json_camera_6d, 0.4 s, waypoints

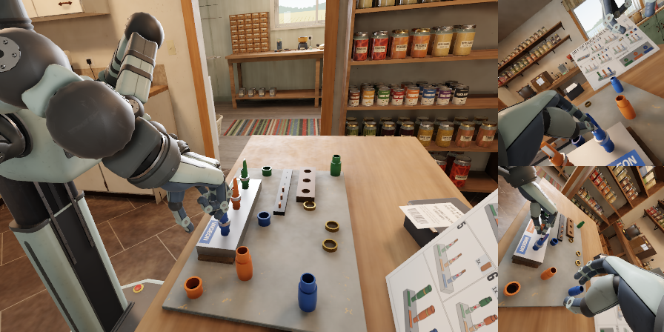R -68 75 398, 6 88 47, 74 -36 57, 31, tips 12 18 104, 20 61 105, 5 62 105, -9 34 55. L -75 70 599, 34 94 9, -91 31 27, 0, tips 13 -32 105, 14 -43 106, 6 -37 56, -8 -34 50. Base. Camera 460, -8 -89 -45
{"right": {"position": [-0.068, 0.075, 0.398], "rotation": [-0.667, -0.311, 0.677, 0.742, -0.355, 0.568], "gripper": 0.031, "thumb": [0.012, 0.018, 0.104], "index": [0.020, 0.061, 0.105], "middle": [0.005, 0.062, 0.105], "ring": [-0.009, 0.034, 0.055]}, "left": {"position": [-0.075, 0.070, 0.599], "rotation": [-0.228, 0.172, -0.958, -0.911, 0.310, 0.272], "gripper": 0.000, "thumb": [0.013, -0.032, 0.105], "index": [0.014, -0.043, 0.106], "middle": [0.006, -0.037, 0.056], "ring": [-0.008, -0.034, 0.050]}, "base": [0.000, 0.000, 0.000]}

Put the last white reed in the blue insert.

{"right": {"position": [-0.068, 0.075, 0.398], "rotation": [-0.667, -0.311, 0.677, 0.742, -0.355, 0.568], "gripper": 0.031, "thumb": [0.012, 0.017, 0.104], "index": [0.020, 0.061, 0.105], "middle": [0.005, 0.062, 0.105], "ring": [-0.009, 0.034, 0.056]}, "left": {"position": [-0.075, 0.070, 0.599], "rotation": [-0.227, 0.171, -0.959, -0.913, 0.307, 0.270], "gripper": 0.008, "thumb": [0.013, -0.024, 0.104], "index": [0.012, -0.056, 0.104], "middle": [0.006, -0.037, 0.059], "ring": [-0.008, -0.034, 0.053]}, "base": [0.001, 0.000, 0.000]}
